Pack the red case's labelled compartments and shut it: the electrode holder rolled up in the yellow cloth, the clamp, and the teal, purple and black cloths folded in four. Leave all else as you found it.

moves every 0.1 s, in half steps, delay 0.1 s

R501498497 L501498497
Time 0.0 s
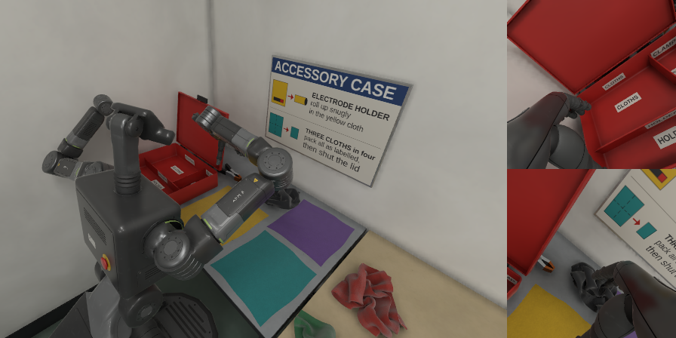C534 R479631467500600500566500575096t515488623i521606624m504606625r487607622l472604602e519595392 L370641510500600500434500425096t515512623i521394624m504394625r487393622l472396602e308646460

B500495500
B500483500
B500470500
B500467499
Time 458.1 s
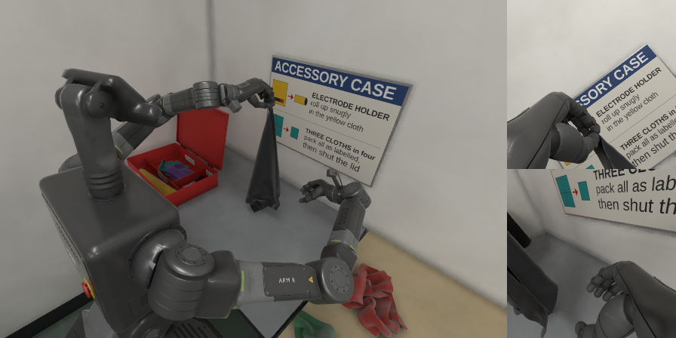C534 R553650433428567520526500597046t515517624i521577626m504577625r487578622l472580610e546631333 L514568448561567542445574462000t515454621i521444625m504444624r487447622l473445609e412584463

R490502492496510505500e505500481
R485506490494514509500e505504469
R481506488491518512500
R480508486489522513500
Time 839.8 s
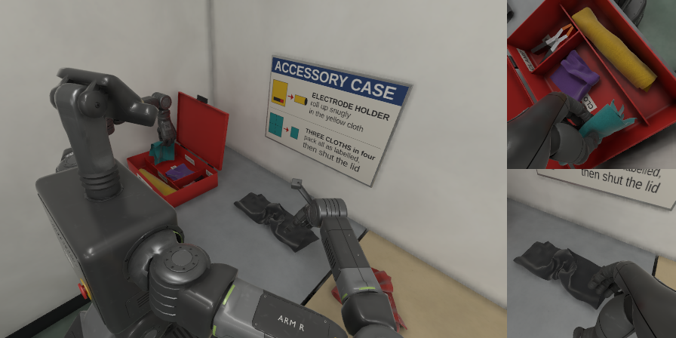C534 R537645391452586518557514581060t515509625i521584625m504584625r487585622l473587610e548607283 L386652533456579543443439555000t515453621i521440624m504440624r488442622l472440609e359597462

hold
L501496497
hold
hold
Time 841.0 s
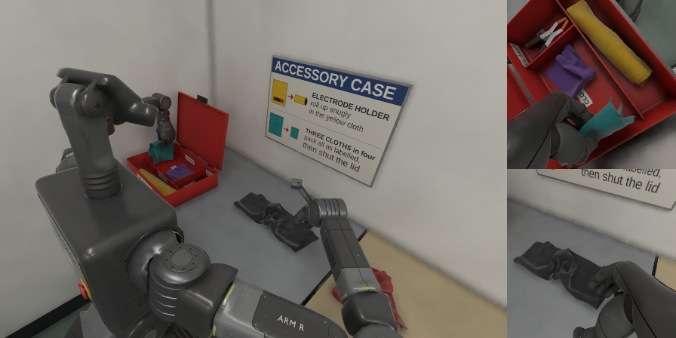C534 R537645391452586518557514581060t515509625i521584625m504584625r487585622l473587610e548607283 L383653536452575546446434552000t515453621i521440624m504440624r488442622l472440609e359597463

L481510519510502508500
L483516515508502509500
L489522509507500508500
L496526505506500506500
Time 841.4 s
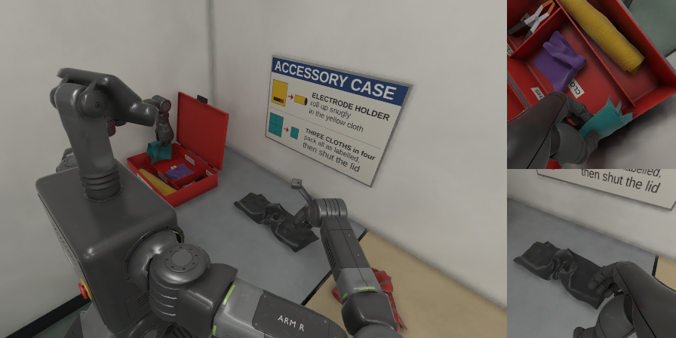C534 R537645391452586518557514581060t515509625i521584625m504584625r487585622l473587610e548607283 L379655539449570550450428549000t515453620i521440624m504440624r488442622l472440609e360598463

L502524496
L510524489503500501500
L513522483e492500498
L516522481
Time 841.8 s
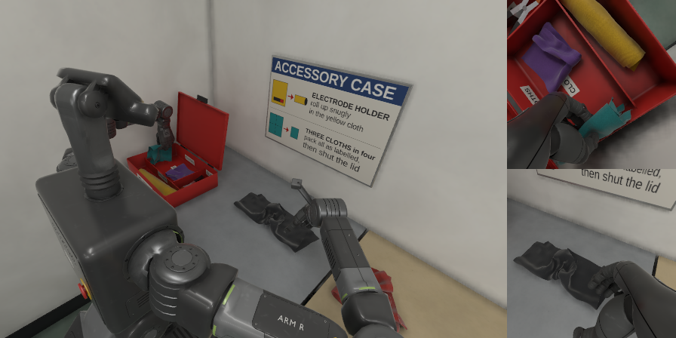C534 R537645391452586518557514581060t515509625i521584625m504584625r487585622l473587610e548607283 L380661540447567552452426547000t515453620i521440624m504440624r488442622l472440609e360600463

L516522481
L516524484
L514526485
L514524485
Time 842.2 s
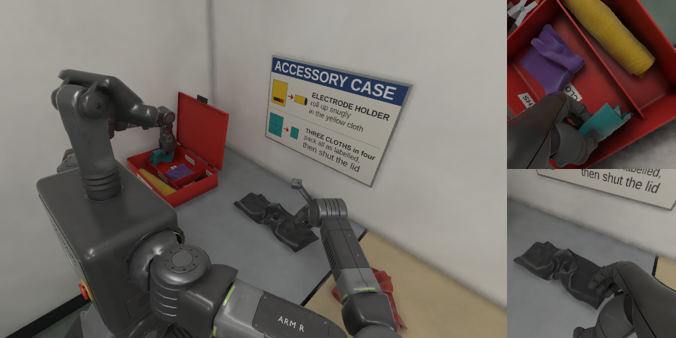C534 R537645391452586518557514581060t515509625i521584625m504584625r487585622l473587610e548607283 L383667536447567552452426546000t515453620i521440624m504440624r488442622l472440609e359601463

L516522484
L516520481
L520516479497500499500
L522514478
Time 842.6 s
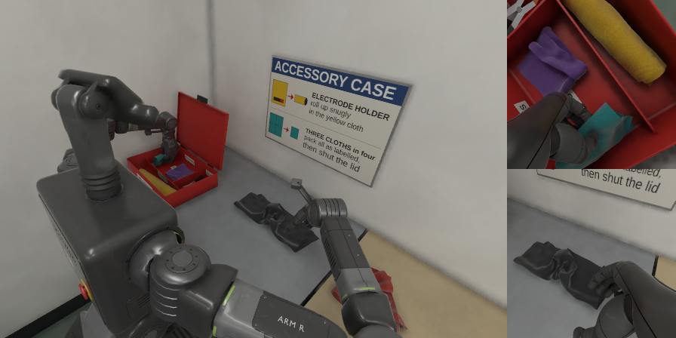C534 R537645391452586518557514581060t515509625i521584625m504584625r487585622l473587610e548607283 L386672533447567552452426546000t515453620i521440624m504440624r488442622l472440609e359602463

L523510477498500497500
L523508477498500497500
L521506476498500497500
L520504479498500497500
